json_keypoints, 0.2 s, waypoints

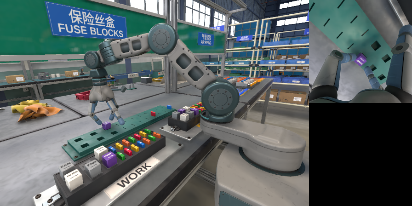R 654 172 70, 0 0 -100, 1 100 0, 39, tips 0 -29 157, 124 0 138, 0 29 158, -124 0 138. Base. Camera 69 504 326, 62 -73 -29, -77 -64 -4
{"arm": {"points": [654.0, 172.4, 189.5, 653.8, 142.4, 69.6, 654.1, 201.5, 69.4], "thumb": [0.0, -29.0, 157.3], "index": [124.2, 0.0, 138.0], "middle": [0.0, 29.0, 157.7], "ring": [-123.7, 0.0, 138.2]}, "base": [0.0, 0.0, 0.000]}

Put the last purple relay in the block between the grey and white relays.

{"arm": {"points": [654.0, 172.3, 177.5, 653.8, 155.8, 57.6, 654.1, 188.1, 57.5], "thumb": [0.0, -22.1, 157.2], "index": [124.4, 0.0, 138.3], "middle": [0.0, 18.8, 157.7], "ring": [-123.8, 0.0, 138.1]}, "base": [0.1, 0.0, 0.000]}
